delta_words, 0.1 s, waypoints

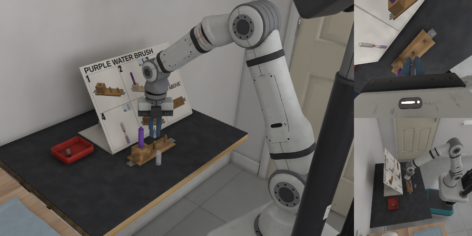R -41 639 1050, 0 100 0, 99 0 12, 11. Camera 709, 3 48 88, 100 -5 0

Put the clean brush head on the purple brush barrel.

R up 47 ccw 7 close 11
